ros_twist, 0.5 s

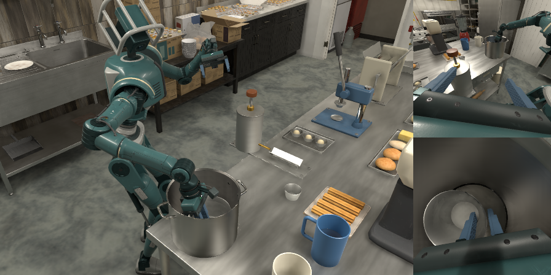R 318 -664 97, 29 -12 -95, -35 -94 1, 25. L 404 76 325, 9 -94 -32, -97 -1 -23, 110. Camera 297 -1434 925, 3 84 -54, 100 -4 -1

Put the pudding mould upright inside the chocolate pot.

right_twist: {linear: {x: 0.018, y: 0.010, z: 0.223}, angular: {x: 0.00, y: -0.04, z: 0.00}}
right_gripper: {position: 0.064}
left_twist: {linear: {x: 0.000, y: 0.000, z: 0.000}, angular: {x: 0.00, y: 0.00, z: 0.00}}
left_gripper: {position: 0.110}
